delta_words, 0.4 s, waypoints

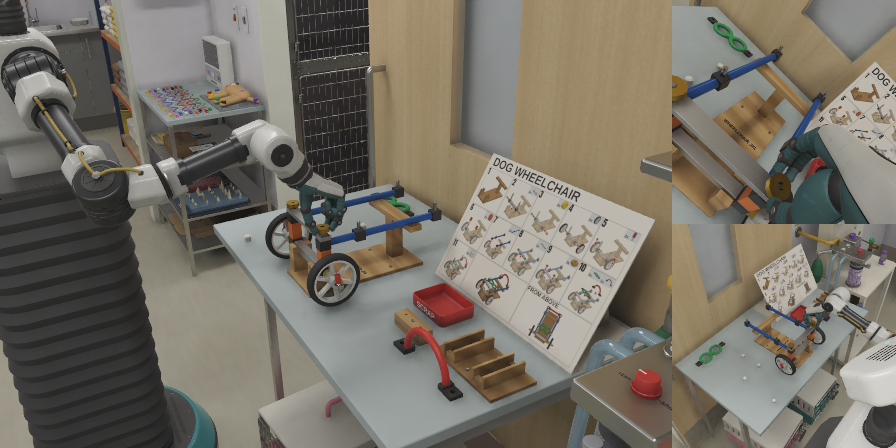R -56 560 1206, 0 100 0, 81 0 59, 22, tips 15 28 124, 24 65 125, 6 65 125, -10 40 61, -21 40 56. Base. Camera 734, -2 42 91, 100 5 0

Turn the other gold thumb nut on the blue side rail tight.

R right 1 cw 43 close 14t502510498i499494498m500493498r500500497l500501497 B500500500
